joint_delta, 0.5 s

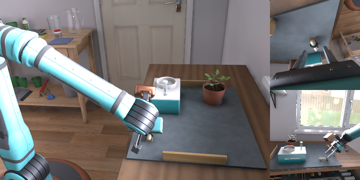R joints -2 -4 123 44 75 -116, 541 169 65, -13 67 -73, -98 -19 0, 56. Camera 779 -525 633, -33 81 -48, 94 35 -6

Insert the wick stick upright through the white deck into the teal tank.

R504518524516478465500
